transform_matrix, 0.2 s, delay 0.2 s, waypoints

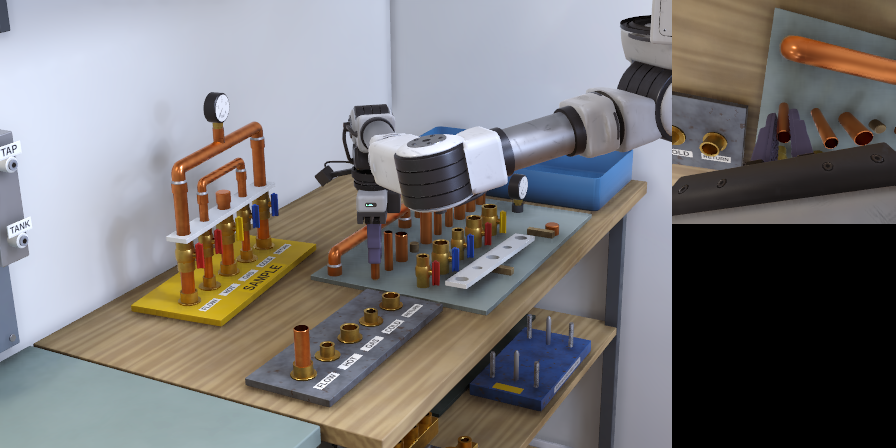R 704 12 56, 0 0 -100, 42 -91 0, 14. Base. Camera -157 1541 756, 49 -80 -34, -86 -51 -4
matrix: 0.907 0.422 -0.001 0.704 0.422 -0.907 -0.001 0.012 -0.001 0.000 -1.000 0.056; gripper: 0.014
base: 0.000 0.000 0.000

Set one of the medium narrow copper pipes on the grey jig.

matrix: 0.903 0.429 -0.002 0.698 0.429 -0.903 0.004 0.042 0.000 -0.004 -1.000 0.096; gripper: 0.000
